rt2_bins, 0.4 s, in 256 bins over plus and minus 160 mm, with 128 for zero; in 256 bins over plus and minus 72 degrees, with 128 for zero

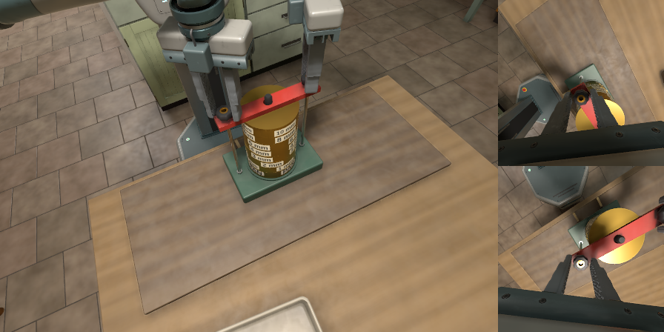R 581 -28 276, 1 -1 -100, 56 83 0, 40. L 565 155 274, 0 0 -100, 95 -31 0, 40. Base. Camera 944 -65 644, -53 9 -84, 33 94 -10

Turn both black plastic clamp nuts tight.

0 128 128 128 128 128 150 176 128 128 129 128 127 149 174 128 128 128
